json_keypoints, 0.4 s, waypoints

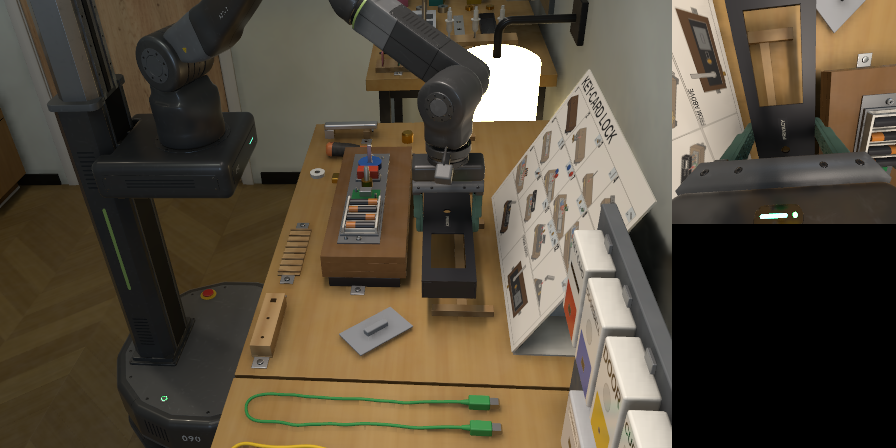R 608 -337 85, 1 0 -100, -100 0 -1, 80. Camera 584 -1263 721, -14 81 -56, 99 12 -8
{"arm": {"points": [607.2, -336.7, 205.2, 657.7, -336.7, 85.5, 558.1, -336.7, 84.9]}}

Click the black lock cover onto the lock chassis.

{"arm": {"points": [497.3, -245.3, 278.5, 542.3, -245.2, 158.7, 453.0, -245.1, 158.4]}}
